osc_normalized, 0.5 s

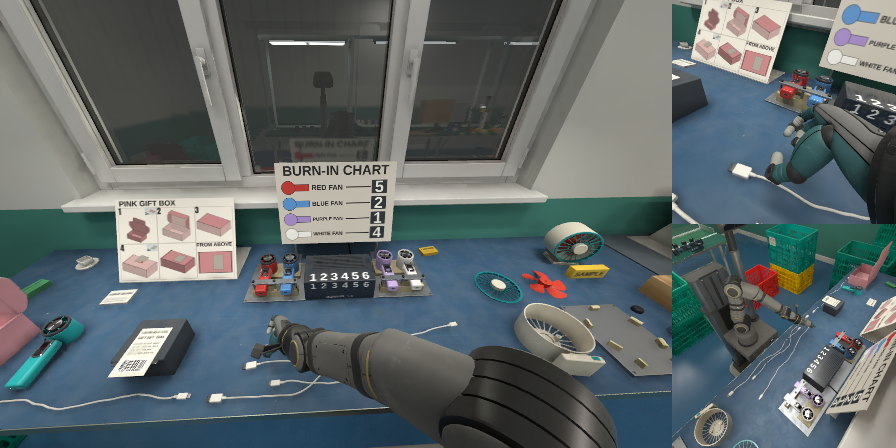R 359 315 68, -1 58 -81, 100 5 3, 16, tips 14 19 91, 14 59 92, 5 37 62. Base. Camera 29 155 617, 85 -4 -53, -4 -100 0

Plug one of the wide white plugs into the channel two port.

[-0.086, -0.025, -0.112, -0.025, 0.030, 0.101, 0.60, 0.000, 0.000, 0.000, 0.000, 0.000, 0.000, 0.000, 0.000, 0.000, 0.000, 0.000, 0.000]
